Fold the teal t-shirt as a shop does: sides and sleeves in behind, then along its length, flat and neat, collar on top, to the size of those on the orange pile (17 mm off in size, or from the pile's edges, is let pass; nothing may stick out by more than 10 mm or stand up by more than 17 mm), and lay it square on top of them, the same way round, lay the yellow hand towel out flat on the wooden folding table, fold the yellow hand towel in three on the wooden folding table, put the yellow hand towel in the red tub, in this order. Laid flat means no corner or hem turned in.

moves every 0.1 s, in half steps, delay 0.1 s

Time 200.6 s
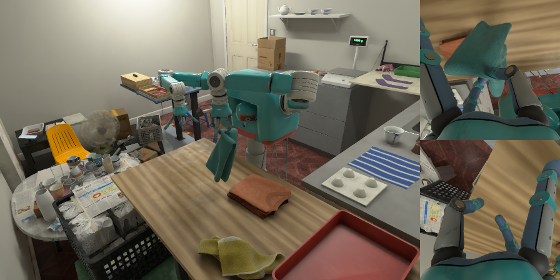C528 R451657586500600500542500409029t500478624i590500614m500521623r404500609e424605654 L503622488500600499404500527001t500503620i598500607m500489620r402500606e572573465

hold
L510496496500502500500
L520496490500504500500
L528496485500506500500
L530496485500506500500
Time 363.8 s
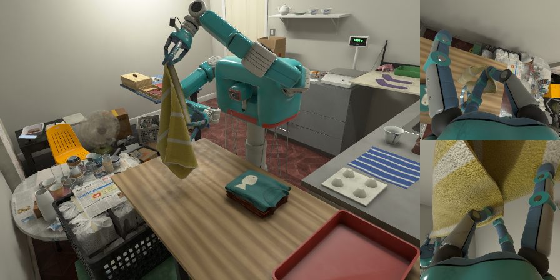C528 R470617503453479414588500452000t500499624i585500618m500507625r418500619e442619598 L457552500439569460427432494000t500501623i575500622m500493625r424500622e538552484

Ri498500501r501500501
Ri497500501r501500500
Ri497500502r498500498
Ri497500502r497500498
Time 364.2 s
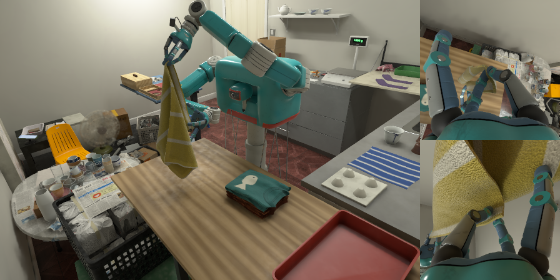C528 R470617503453479414588500452000t500499624i581500619m500507625r420500620e442619598 L457552500439569460427432494000t500501623i575500622m500493625r424500622e538552484

Ri496500502r501500500
Ri499500500r504500502
Rr503500502
Ri499500500r503500502
Ri497500501
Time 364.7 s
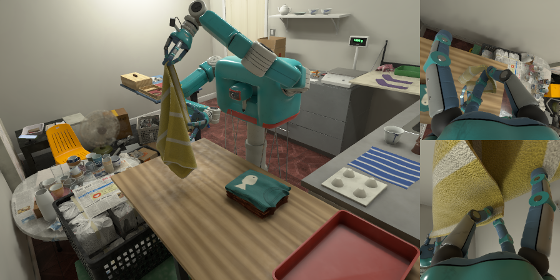C528 R470617503453479414588500452000t500499624i579500620m500507625r420500621e442619598 L457552500439569460427432494000t500501623i575500622m500493625r424500622e538552484

Rr501500500
Rr499500499
Rr499500499
Rr501500500
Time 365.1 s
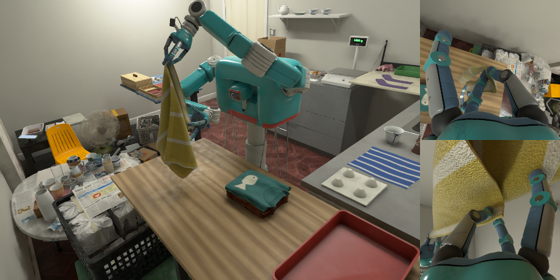C528 R470617503453479414588500452000t500499624i576500621m500507625r421500621e442619598 L457552500439569460427432494000t500501623i575500622m500493625r424500622e538552484

Rr502500501
Rr503500501
hold
hold
hold
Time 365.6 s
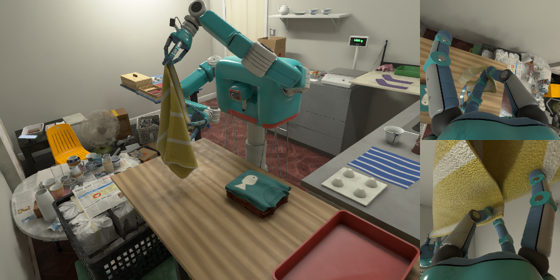C528 R470617503453479414588500452000t500499624i576500621m500507625r424500622e442619598 L457552500439569460427432494000t500501623i575500622m500493625r424500622e538552484

hold
hold
hold
hold
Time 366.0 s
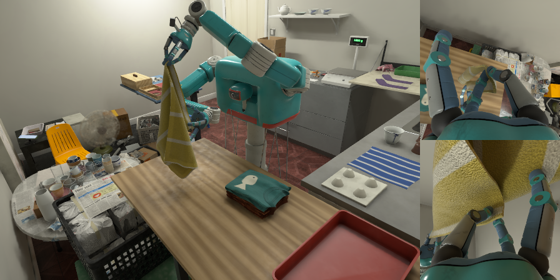C528 R470617503453479414588500452000t500499624i576500621m500507625r425500622e442619598 L457552500439569460427432494000t500501623i575500622m500493625r424500622e538552484

hold
hold
R496498505502500501500 L502498501
R491498508506500502500 L501498498502498501500
R487498513507498503500 L500498497
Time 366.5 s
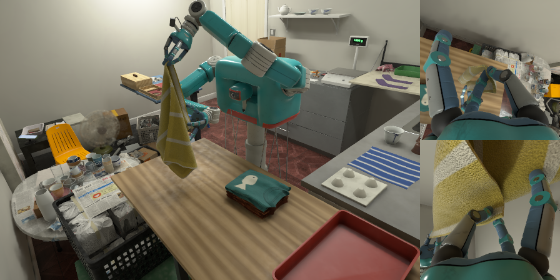C528 R469617504454481414588501452000t500499624i576500621m500507625r425500622e441619599 L457552500439569460427432493000t500501623i575500622m500493625r424500622e538552484

R486496514507498503500 L499498494502498501500
R482496516509498505500 L499500494503498503500
R479494516511498506500 L499500494503498503500
R476494517512498504500 L498500493503496503500
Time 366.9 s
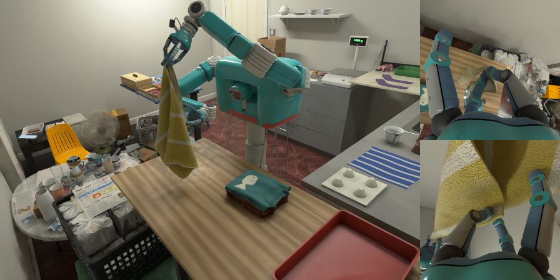C528 R466617507455484412589506454000t500499624i576500621m500507625r425500622e438616603 L456553499439569460428431491000t500501623i575500622m500493625r424500622e539553483

R475494518513498506500e477472525 L498500493505496504500
R474492520513498506500e476464527 L498502493505496504500
R472492521515498507500 L499500492505496504500
R471488520515498507500 L499500492506496502500
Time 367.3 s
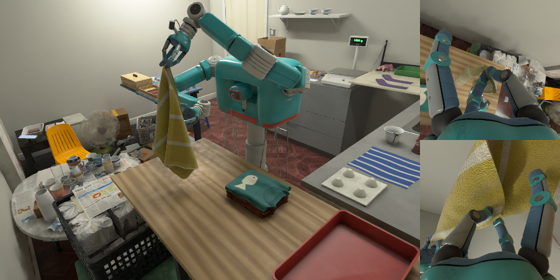C528 R459616511457492410589516457000t500499624i576500621m500507625r425500622e432608610 L455553496439568461430430486000t500501623i575500622m500493625r424500622e539554482

R467488522517498508500 L498502490506496502500
R467486522518498507500 L496502489505496504500
R467484522518498507500 L497502487505496504500
R465480521517498508500 L499502489505496504500
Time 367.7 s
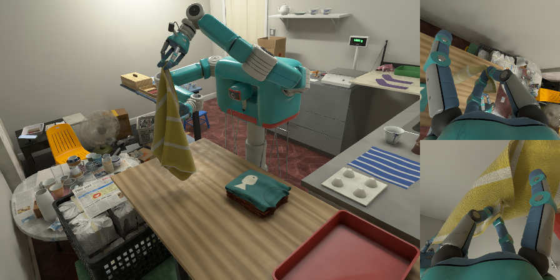C528 R452615515459501409588525460000t500499624i576500621m500507625r425500622e428602616 L454554494438569461432429482000t500501623i575500622m500493625r424500622e539555481

R465478521519496508500 L496502489505496504500
R464478519519496508500e488436537 L496500489507496503500
R464476519521498509500e492436535 L497500487507494503500e500506497
R464474519521498509500e495438537 L497502487506494505500
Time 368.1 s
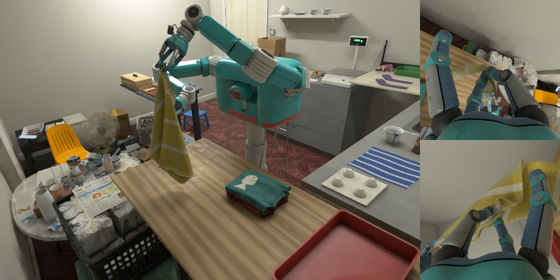C528 R443611519460512409587537467000t500499624i576500621m500507625r425500622e424587626 L453556491438569463435428476000t500501623i575500622m500493625r424500622e539557480

R463472517521496509500 L496504486506496505500
R463468517521496509500 L496502486506496505500
R465468515521498509500 L497502487505494504500
R465466515521498509500 L497502487506494502500
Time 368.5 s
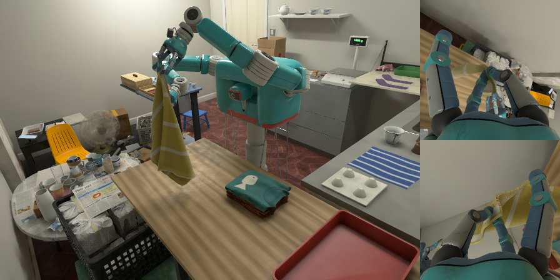C528 R435605523461523411585547476000t500499624i576500621m500507625r425500622e425574634 L451557488437569464438428470000t500501623i575500622m500493625r424500622e539559479

R464464512522496510500 L496502486507494503500
R466464511524496509500 L496502486506496505500
R467462509522498508500 L497504487506496505500
R468460508521498509500 L497504487507494503500
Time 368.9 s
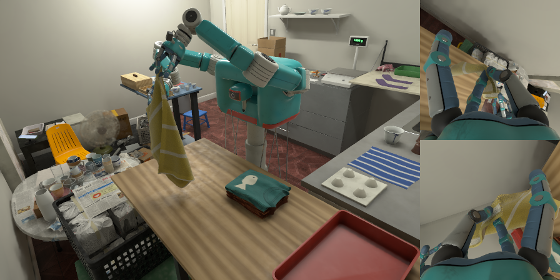C528 R428599525462534414582555485000t500499624i576500621m500507625r425500622e427564637 L450558485437569465441428465000t500501623i575500622m500493625r424500622e539560478

R471460507521496509500 L497502487507494503500
R469458506521496509500 L494502488506496505500
R471458505521498509500 L496502486506494505500
R473458501521498509500e530442491 L497502487506494505500
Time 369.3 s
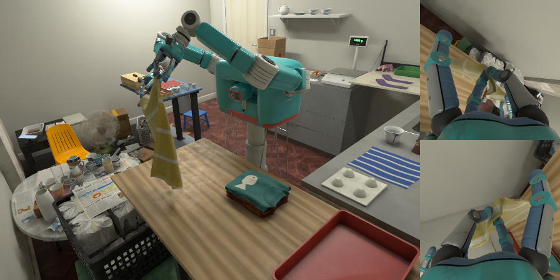C528 R420590526461545420578563497000t500499624i576500621m500507625r425500622e434550639 L449560481436569466445428458000t500501623i575500622m500493625r424500622e540562477

R476458501522496508500 L497502487506496505500
R477456500521496509500 L497502487506496502500
R478460498519498508500 L496502489506496502500
R478460498519498508500 L495502491506496505500
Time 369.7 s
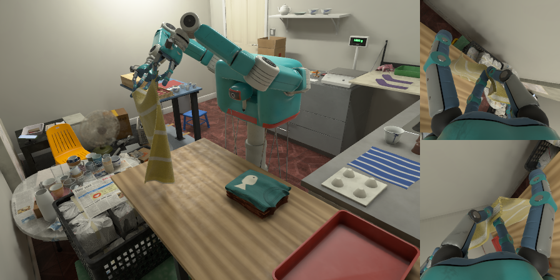C528 R415583526459553425574567507000t500499624i576500621m500507625r425500622e438541637 L448561479436569467447429453000t500501623i575500622m500493625r424500622e540563476

R481460495519496508500 L496502489506494505500
R482458493518498507500 L499502489505494504500
R485460493517498508500 L498500490505496504500
R487462494517496508500 L498500490506496502500
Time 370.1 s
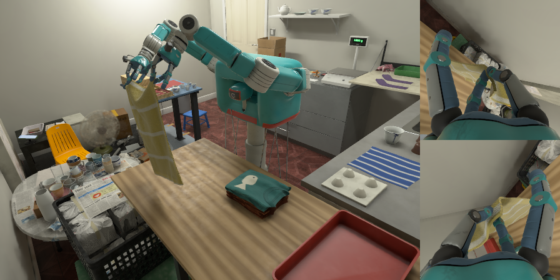C528 R410574524457561433570569518000t500499624i576500621m500507625r425500622e442537632 L446562476435568467452429448000t500501623i575500622m500493625r424500622e540564476

R488464493515496507500 L498500490
R489464491513498506500 L498500493503498503500
R491468492513498506500 L498500493505496504500
R491468492512498507500 L501500493505496504500
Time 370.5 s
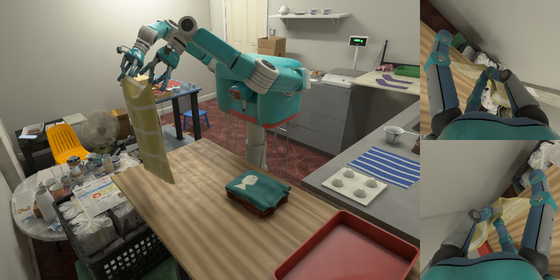C528 R408568522456565438567570526000t500499624i576500621m500507625r425500622e443537628 L445563474435569468454430445000t500501623i575500622m500493625r424500622e540565476

R493470492511498506500 L499500494503498503500
R495474493509500505500 L499500494503498503500
R495476493509500505500e515494476 L499500494
R498478493507498503500e513496477 L501498496502498501500
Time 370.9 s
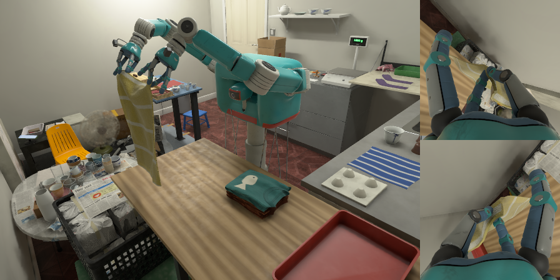C528 R405562520454568444563570533000t500499624i576500621m500507625r425500622e446536621 L445563472434568469456431442000t500501623i575500622m500493625r424500622e540566475

R498482496506498502500e509498482 L501498498502498501500
R500490500 L502496501502498501500
hold
hold
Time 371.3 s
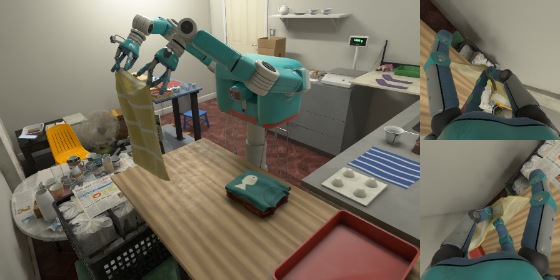C528 R405560520454570445562570535000t500499624i576500621m500507625r425500622e447536618 L444563471434568469457431441000t500501623i575500622m500493625r424500622e540566475

R502496501
hold
hold
hold
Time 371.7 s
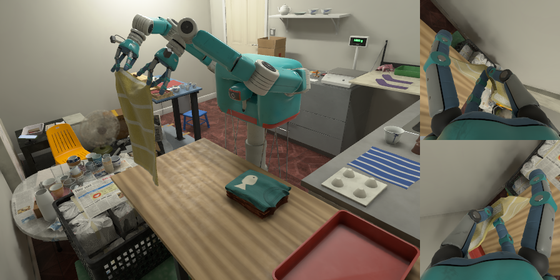C528 R405560519453569445562570535000t500499624i576500621m500507625r425500622e447536618 L444563471434568469457431441000t500501623i575500622m500493625r424500622e540566475

hold
hold
hold
hold
